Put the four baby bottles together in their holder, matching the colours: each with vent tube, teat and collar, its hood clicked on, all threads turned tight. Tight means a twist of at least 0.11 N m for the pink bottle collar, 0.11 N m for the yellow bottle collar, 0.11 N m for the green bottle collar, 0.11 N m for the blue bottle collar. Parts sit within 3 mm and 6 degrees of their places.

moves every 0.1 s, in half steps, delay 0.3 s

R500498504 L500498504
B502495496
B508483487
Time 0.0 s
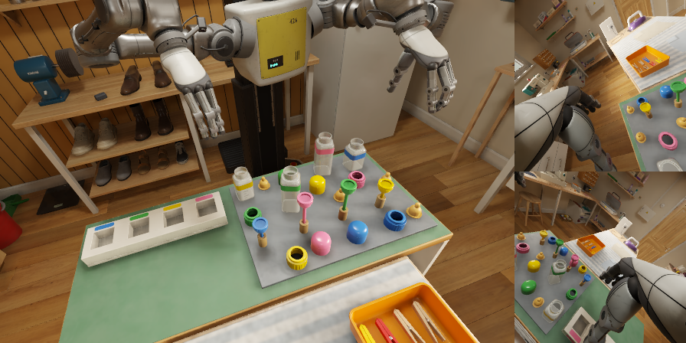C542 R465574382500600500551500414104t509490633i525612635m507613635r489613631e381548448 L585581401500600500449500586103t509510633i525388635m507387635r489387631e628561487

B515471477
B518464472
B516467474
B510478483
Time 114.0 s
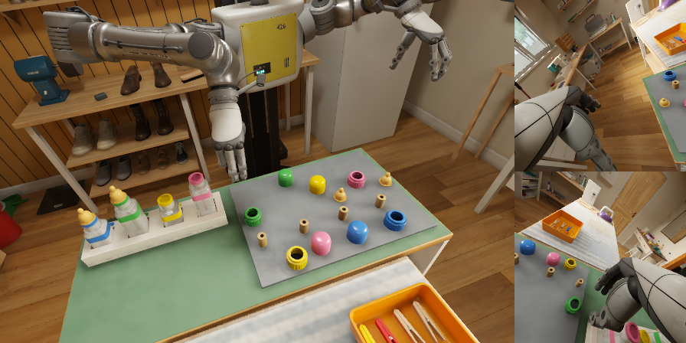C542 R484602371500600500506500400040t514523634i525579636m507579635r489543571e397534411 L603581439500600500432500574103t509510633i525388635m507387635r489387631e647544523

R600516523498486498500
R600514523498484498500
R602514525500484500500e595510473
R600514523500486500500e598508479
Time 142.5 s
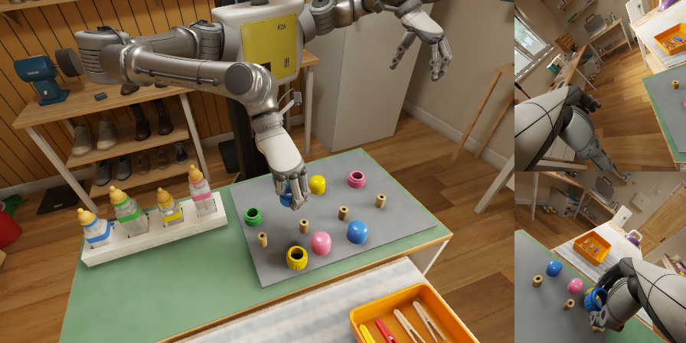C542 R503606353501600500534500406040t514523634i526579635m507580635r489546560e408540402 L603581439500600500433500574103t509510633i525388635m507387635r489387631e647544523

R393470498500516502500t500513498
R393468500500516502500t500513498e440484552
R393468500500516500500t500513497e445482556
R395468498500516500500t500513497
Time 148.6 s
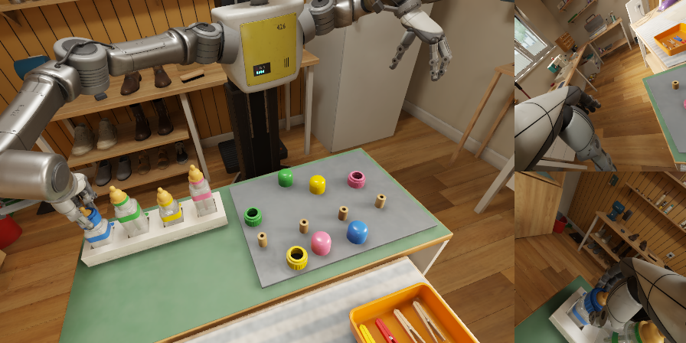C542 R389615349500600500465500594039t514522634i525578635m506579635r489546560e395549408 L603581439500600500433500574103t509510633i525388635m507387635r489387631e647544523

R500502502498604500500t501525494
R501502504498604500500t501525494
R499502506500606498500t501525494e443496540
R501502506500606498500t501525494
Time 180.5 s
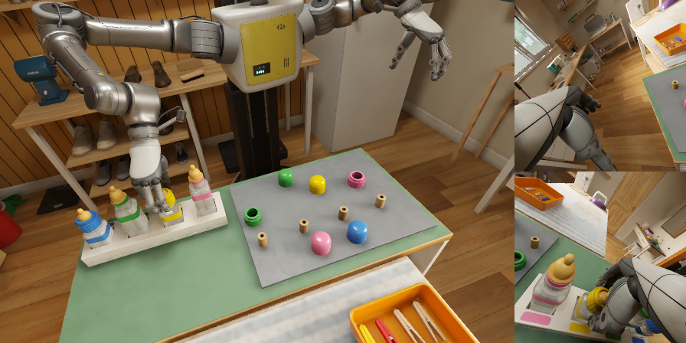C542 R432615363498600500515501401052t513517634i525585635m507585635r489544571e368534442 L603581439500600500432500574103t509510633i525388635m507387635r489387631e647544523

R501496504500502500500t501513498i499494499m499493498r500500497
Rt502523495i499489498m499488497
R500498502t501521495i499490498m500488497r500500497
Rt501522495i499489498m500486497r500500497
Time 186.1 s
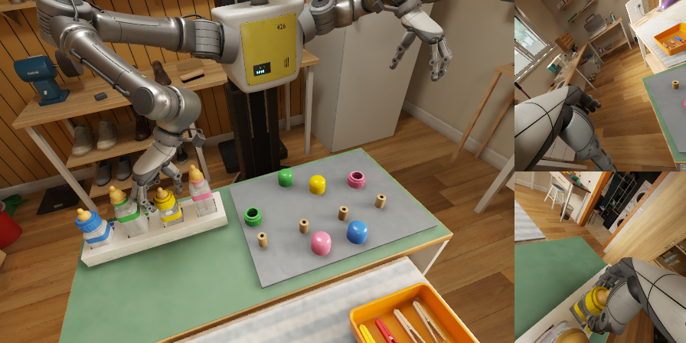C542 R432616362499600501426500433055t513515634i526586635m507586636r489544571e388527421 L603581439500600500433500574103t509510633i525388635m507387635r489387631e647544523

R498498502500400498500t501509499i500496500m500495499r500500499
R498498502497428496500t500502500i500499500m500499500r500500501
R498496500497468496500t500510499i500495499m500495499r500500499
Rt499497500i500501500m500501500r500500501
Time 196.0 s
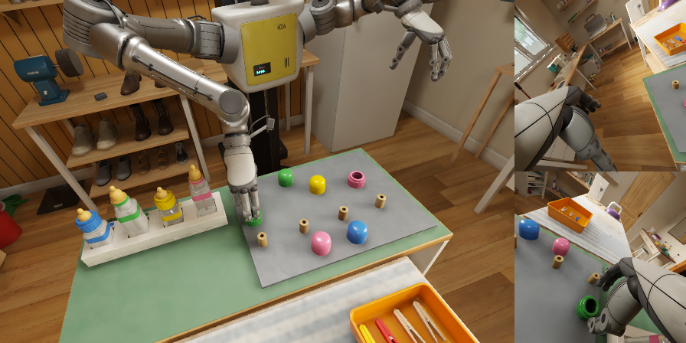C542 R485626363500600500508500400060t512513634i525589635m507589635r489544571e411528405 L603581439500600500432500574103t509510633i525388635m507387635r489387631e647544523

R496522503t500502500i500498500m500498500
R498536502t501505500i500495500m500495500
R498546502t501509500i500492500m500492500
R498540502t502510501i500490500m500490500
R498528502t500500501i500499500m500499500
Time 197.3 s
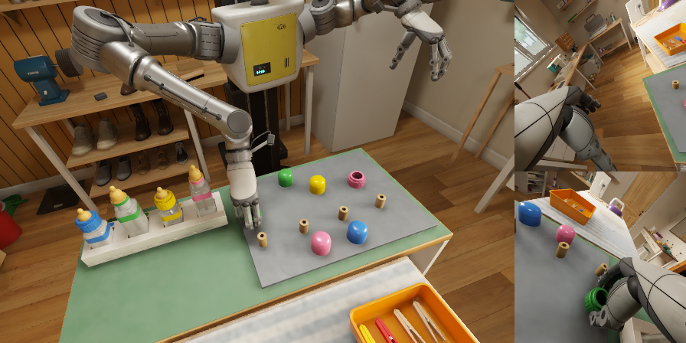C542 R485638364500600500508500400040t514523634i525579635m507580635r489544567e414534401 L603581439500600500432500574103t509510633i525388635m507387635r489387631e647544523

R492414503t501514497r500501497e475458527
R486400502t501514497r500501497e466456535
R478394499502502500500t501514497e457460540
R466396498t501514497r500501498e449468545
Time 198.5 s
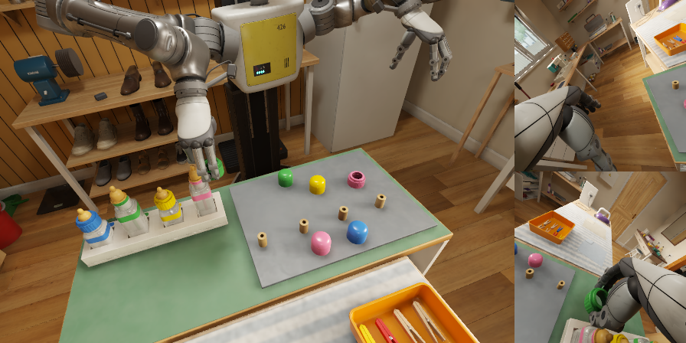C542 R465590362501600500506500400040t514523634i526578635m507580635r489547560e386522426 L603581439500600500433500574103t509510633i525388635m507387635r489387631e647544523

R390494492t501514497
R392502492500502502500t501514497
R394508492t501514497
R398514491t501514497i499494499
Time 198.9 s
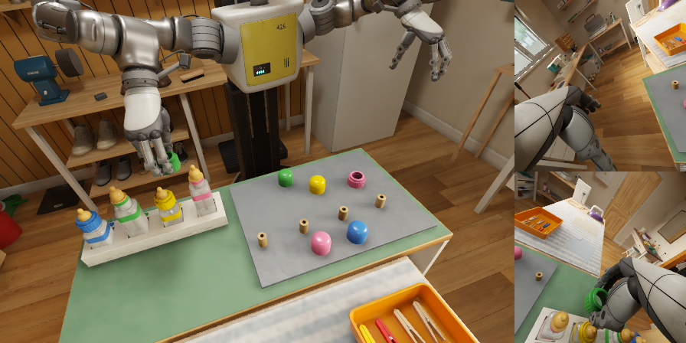C542 R439584359501600500506500400040t514522634i526578635m507580635r489547560e369531443 L603581439500600500433500574103t509510633i525388635m507387635r489387631e647544523

R408518494t501514497
R439522496498502500500t501514497e486520520
R472520500t501514497
R492512501t501514498
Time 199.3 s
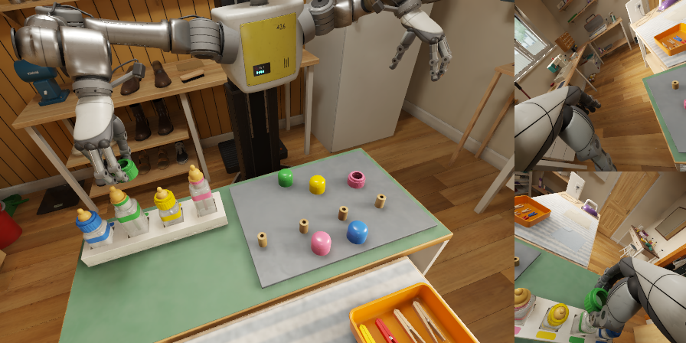C542 R419586357500600501506501400040t514523634i526578635m507580635r489547560e364536451 L603581439500600500433500574103t509510633i525388635m507387635r489387631e647544523

Rt501514498
Rt501514497
Rt501514497
Rt501514497
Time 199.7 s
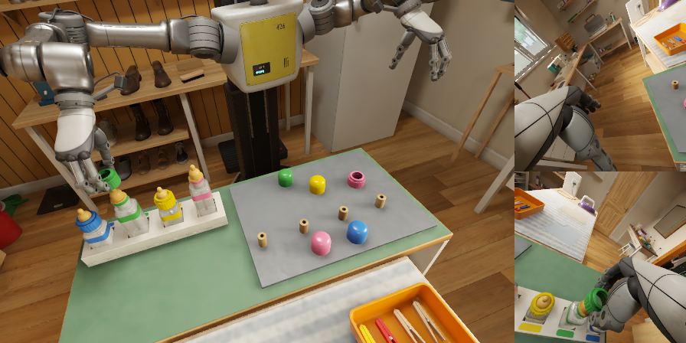C542 R410591356500600500505500400040t514523634i526578635m507580635r489547560e361539454 L603581439500600500432500574103t509510633i525388635m507387635r489387631e647544523

Rt501514497
R503496504t501514497
Rt501514497
R503496504t501514497
Rt501514498
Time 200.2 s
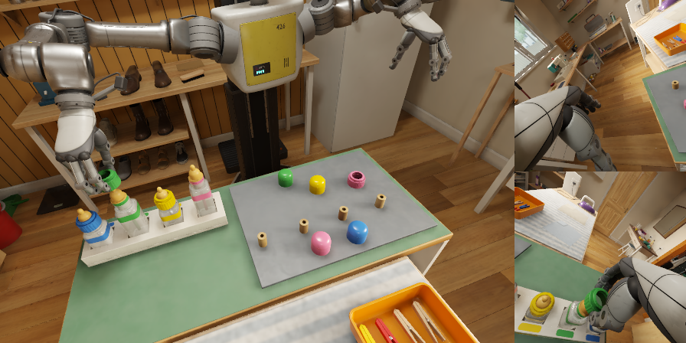C542 R410591356500600500505500400040t514523634i526578635m507580635r489547560e361539454 L603581439500600500433500574103t509510633i525388635m507387635r489387631e647544523

Rt501514498
Rt501514498
R503508504t501514497
R502526502t501514497
R502538502t501514497
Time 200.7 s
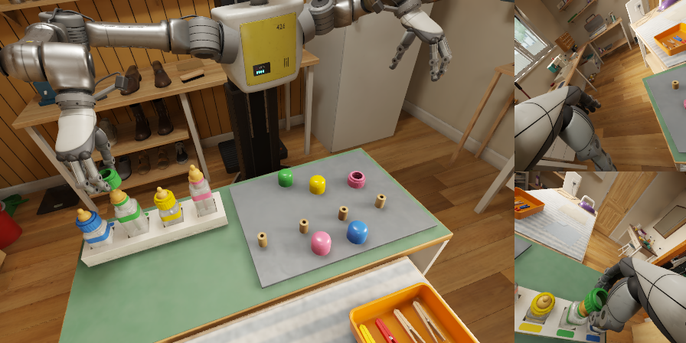C542 R410591356500600500505500400040t514522634i526578635m507580635r489547560e361539454 L603581439500600500433500574103t509510633i525388635m507387635r489387631e647544523

R500540502t501514497
R500534502500500500500t501514497
R501526504t501514497
R501522504t501514497
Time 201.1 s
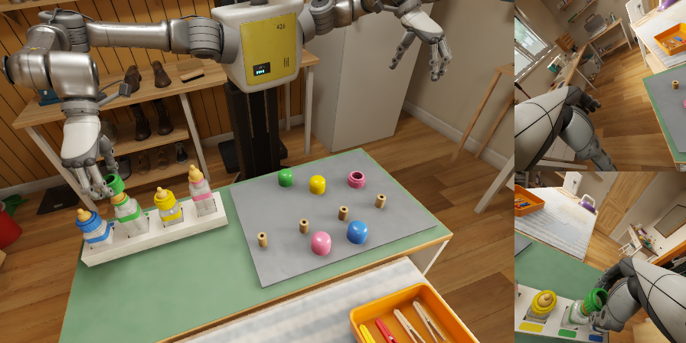C542 R411596356500600500505500400040t514523634i526578635m507580635r489547560e362538454 L603581439500600500432500574103t509510633i525388635m507387635r489387631e647544523

R501520504t501514497
R502512502t501514497
Rt501514498
Rt501514498
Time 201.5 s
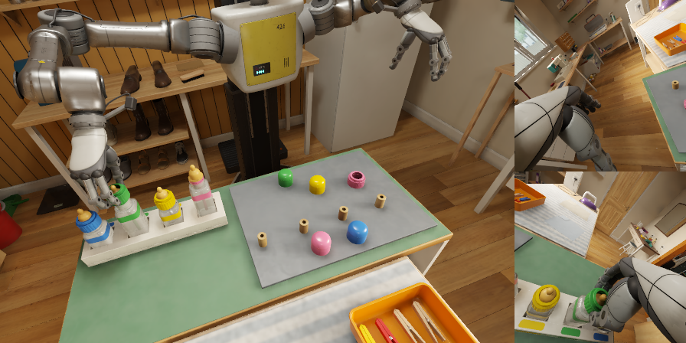C542 R410603356500600500505500400040t514523634i526578635m507580635r489547560e362538453 L603581439500600500432500574103t509510633i525388635m507387635r489387631e647544523

Rt501514498
Rt501514497
R501502504502522500500t502521495i499491498m499490497
R501502504502562500500t502524494i499490498m499488497
R500502502500590500500t502525494i498488498m499487497
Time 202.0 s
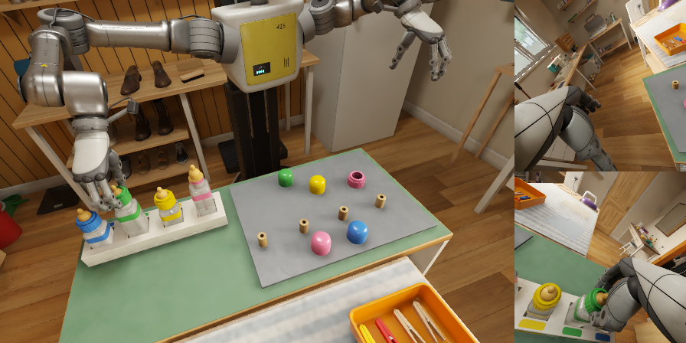C542 R411604356500600500505500400040t514522634i526578635m507579635r489547560e362538453 L603581439500600500432500574103t509510633i525388635m507387635r489387631e647544523

R502502502500602502500t502524494m500487497
R500500502500606502500t502524494
R500502502501606504500t502524494i499488497e573462410
R500502502502606502500t502524494
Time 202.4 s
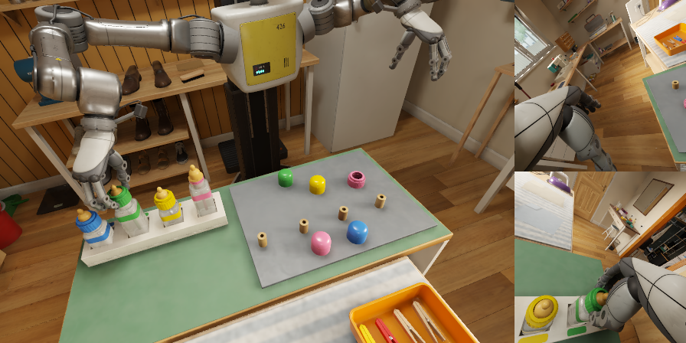C542 R411604356501600501467501406039t514523634i526578635m506579635r489547560e365535447 L603581439500600500432500574103t509510633i525388635m507387635r489387631e647544523

R501500504502606502500t502524494
R501502504502606502500t502525494e579486423
R501502504502606502500t502525494
R501500504502606502500t502525494
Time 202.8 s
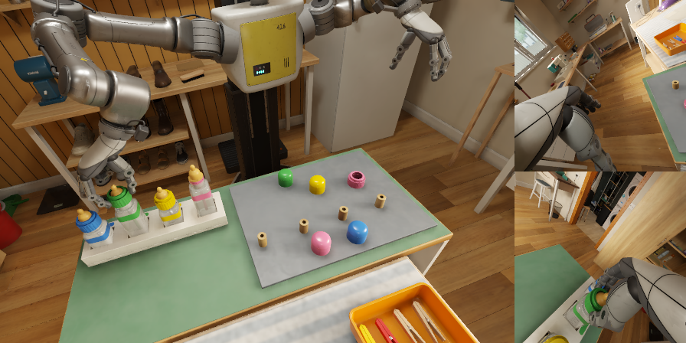C542 R411604356501600500406501465039t514523634i526577635m507579635r489547560e382527427 L603581439500600500433500574103t509510633i525388635m507387635r489387631e647544523

R500502502502606502500t502525494
R500502502500606500500t502525494
R501502504500604500500t502525494
R499502504500604500500t502525494e521532473
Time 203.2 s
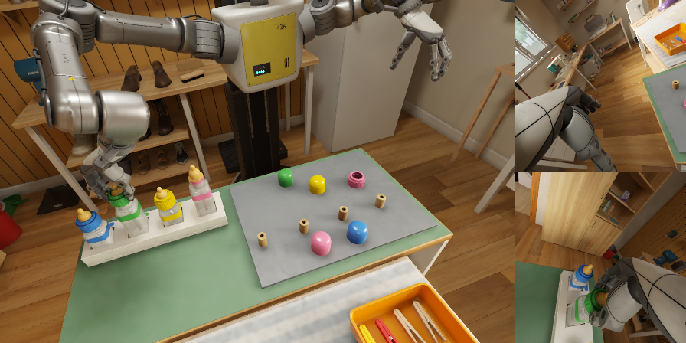C542 R411604356500600500409500542039t514523634i526577635m507579635r489547560e395529414 L603581439500600500432500574103t509510633i525388635m507387635r489387631e647544523

R498502502500606500500t502525494
R500502502500606500500t502525494
R501502504500606498500t502525494
R498502502500606498500t502525494
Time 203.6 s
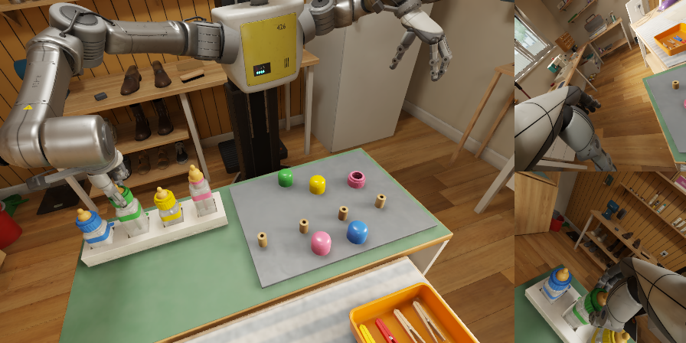C542 R411605356500600500465500594039t514523634i526577635m507579635r489547560e398535410 L603581439500600500433500574103t509510633i525388635m507387635r489387631e647544523

R498502502500604498500t502525494e461512525
R498502502500604498500t502525494
R501502504500606498500t502525494
R501500504500586498500t501514497i499494499m500493498
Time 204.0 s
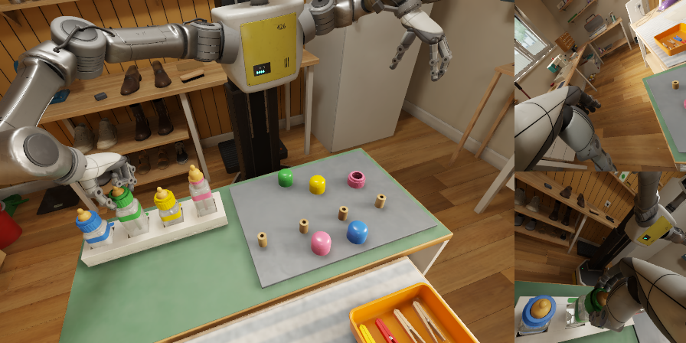C542 R411605356499600500541500591039t514523634i526577635m507579635r489547560e391540413 L603581439500600500433500574103t509510633i525388635m507387635r489387631e647544523

R500500502500546498500t500501500i500499500m500499500
Rt500499500i500501500m500501500
hold
Ri500501500m500501500
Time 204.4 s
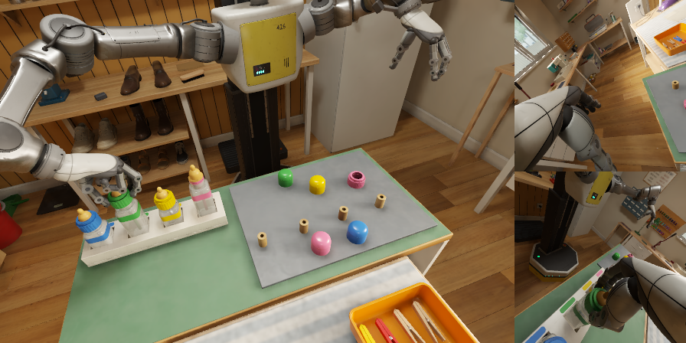C542 R410605356499600500588500547040t514522634i526577635m507579635r489547560e381539423 L603581439500600500432500574103t509510633i525388635m507387635r489387631e647544523

Rt500500499i500501500m500501500
Rt500498500i500503500m500502500
Rm500502500
R503498504500480500500t500497500i500503500m500503500
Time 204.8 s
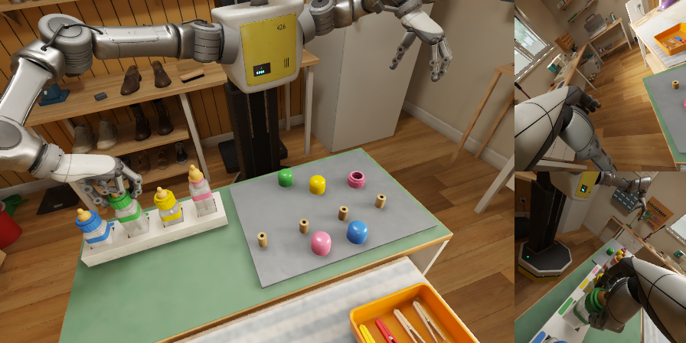C542 R411605355500600500590500545043t514520634i526579635m507581635r489547560e381539423 L603581439500600500432500574103t509510633i525388635m507387635r489387631e647544523

R503498504500440500500t499496500i500505500m500504500r500498505
R502498502500408500500
R502498502500396502500t500498500i499503500r500499506e569502441
R502496502500394502500r500499506
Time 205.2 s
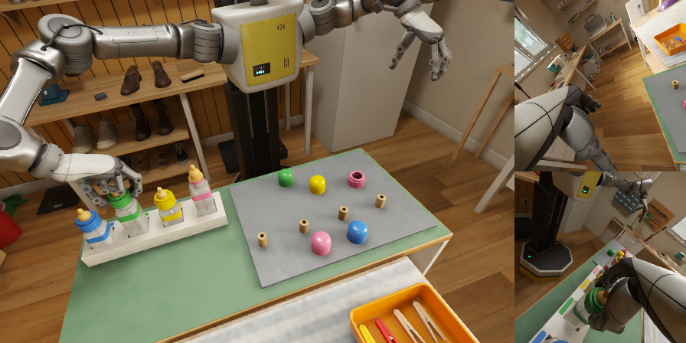C542 R410605356500600500587500550048t513518634i526582635m507583635r489547560e381539422 L603581439500600500433500574103t509510633i525388635m507387635r489387631e647544523

R501494504500394502500r500499505
R501496504500396502500r500499504
R503496504500396502500e531470488
R502496502500394502500
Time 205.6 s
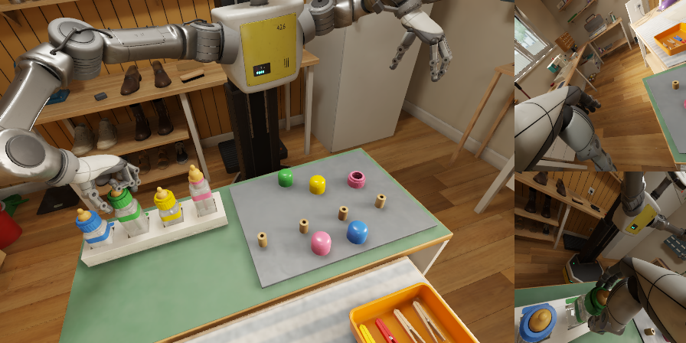C542 R410605356501600500532500595055t513515634i526586635m507586635r489544567e393539412 L603581439500600500433500574103t509510633i525388635m507387635r489387631e647544523

R500496502500394502500
R500496502500396502500
R501496504500396502500
R501496504500394500500e470474534
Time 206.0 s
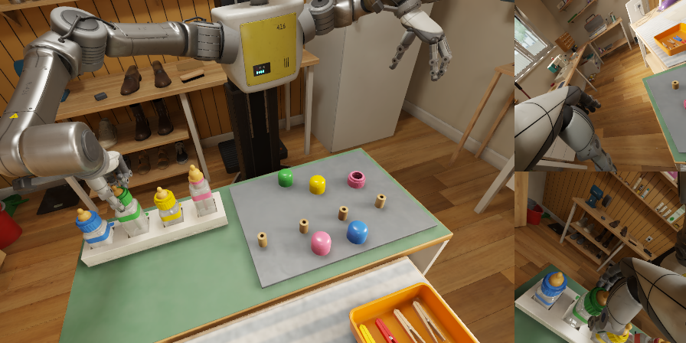C542 R410605356501600500448500585055t513515634i525586635m507586635r489543571e397532411 L603581439500600500433500574103t509510633i525388635m507387635r489387631e647544523

R500496502498396500500
R502496502498396500500
R503496504500396500500
R501498504500396500500
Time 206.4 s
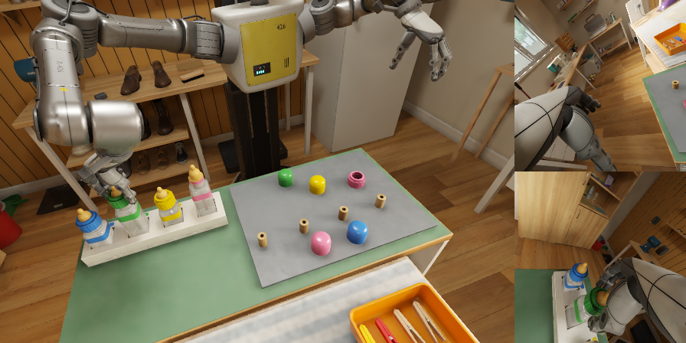C542 R410605356501600501403500523055t513515634i525586635m507586635r489543571e389527419 L603581439500600500432500574103t509510633i525388635m507387635r489387631e647544523

R500498502498398498500
R500498502498398498500
R499498504498396498500
R499498504500396498500t500503500i500497500m500497500
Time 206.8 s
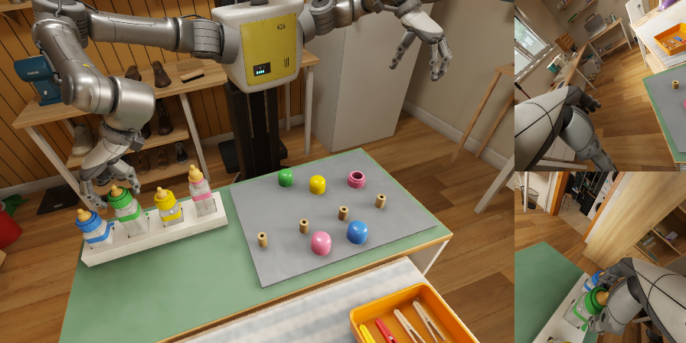C542 R411605356500600501410500456055t513515634i525586635m507586635r489543571e379528430 L603581439500600500432500574103t509510633i525388635m507387635r489387631e647544523

R501498504500398498500t500506500r500500499
R500496502497416496500t500502500i500498500m500498500r501500500e473524544
R498496500497456496500
R498496500t500499500r500500501
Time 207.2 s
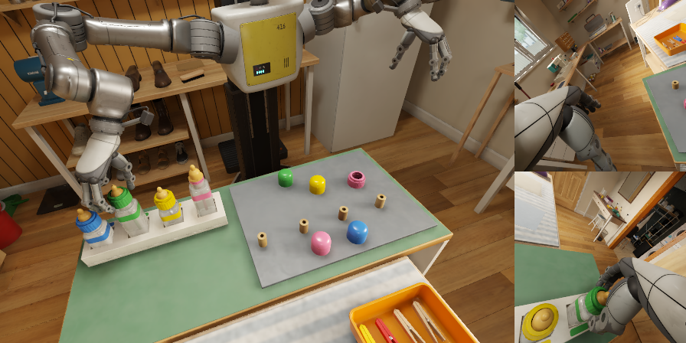C542 R411605356499600501467501406054t513516634i525586635m507586635r489543571e366535446 L603581439500600500432500574103t509510633i525388635m507387635r489387631e647544523

hold
Rt500502500i500497500m500497500
Rt501504500i500495500m500495500
Rt501504500i500495500
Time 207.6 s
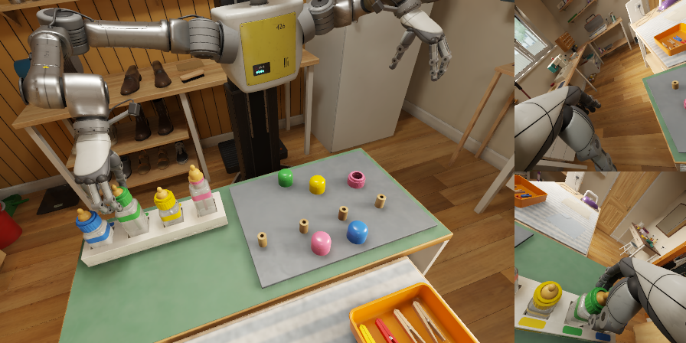C542 R410605356499600500505500400050t513518634i525584635m507584635r490543572e362538452 L603581439500600500432500574103t509510633i525388635m507387635r489387631e647544523

Rt501504500i500495500m500495500
Rt500501500i500499500m500499500
Rt501511498i500495499m499495498r500500498
Rt502521496i499491498m499491497r500500497
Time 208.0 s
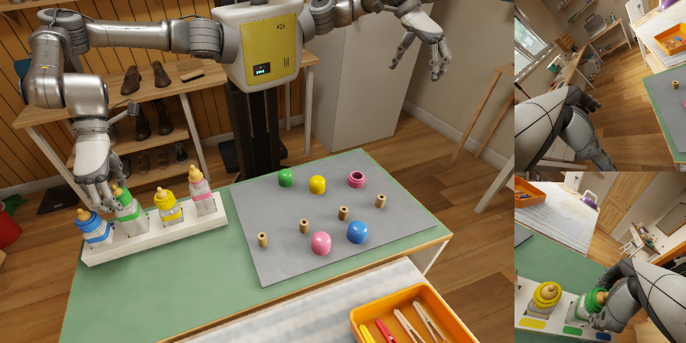C542 R410605356500600500505500400044t514520634i525580635m507580635r489543572e362538453 L603581439500600500433500574103t509510633i525388635m507387635r489387631e647544523

Rt502525494i499489497m499489496r500500497
Rt502523495r500500497
Rt502524494i499487497m500488496r500500497
Rt502524494m500488497r500500497
Rt502524494r500500497
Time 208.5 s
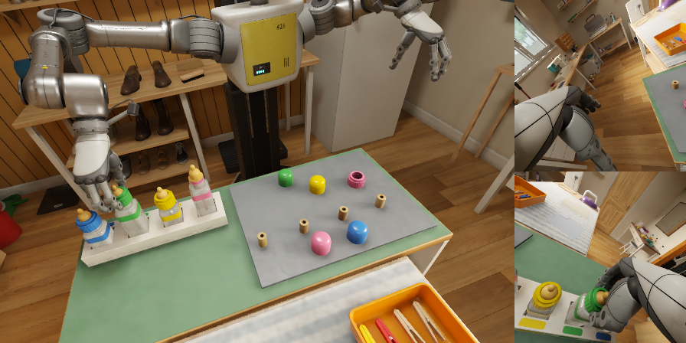C542 R410605356500600500505500400040t514522634i526578635m506579635r489543569e362538453 L603581439500600500433500574103t509510633i525388635m507387635r489387631e647544523

Rt502524494i498488498r500501497
R503498504500514500500t502524494r500501497
R503498504500552500500t502524494r500501497
R502498502500586500500t501524494r500501498
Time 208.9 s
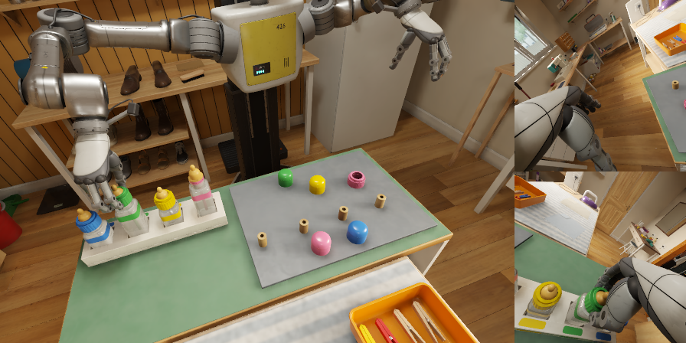C542 R410605356500600500505500400040t514522634i526578635m507578635r489543565e362538453 L603581439500600500433500574103t509510633i525388635m507387635r489387631e647544523

R502498502500602502500t501524494
R502498502500606502500t501524494r500502499
R502498502500606502500t501524494e571462410
R500498502502604502500t501524494
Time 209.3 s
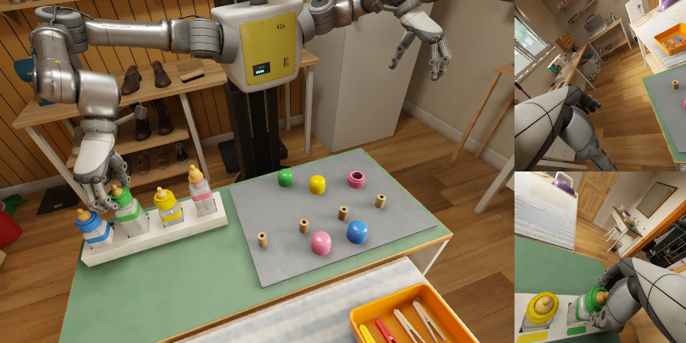C542 R410605356501600500461501408040t514522634i526578635m507578635r489545561e367534444 L603581439500600500432500574103t509510633i525388635m507387635r489387631e647544523

R500498502503606504500t501524494
R503498504503606504500t501524494
R503498504502606502500t501524494e573496430
R502498502500604500500t501524494
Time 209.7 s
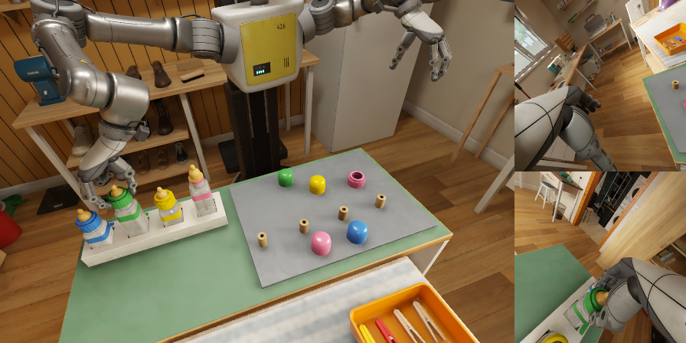C542 R410605356501600500412501453040t514522634i526578635m507578635r489547560e378528431 L603581439500600500433500574103t509510633i525388635m507387635r489387631e647544523

R500498502500604502500t501524494
R501498504502604502500t501524494
R501498504502604500500t501524494
R500498502500604500500t501524494e525532473
